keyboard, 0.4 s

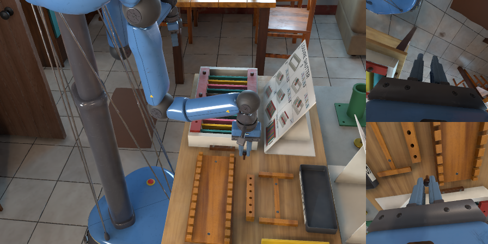R 162 1000 961, 0 100 0, -99 0 13, 14. L -94 971 1688, 5 100 5, -12 -4 99, 20. Base. Camera 1118, -4 66 75, 100 6 0

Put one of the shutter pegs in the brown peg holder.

R> d18 f27 s44 x14
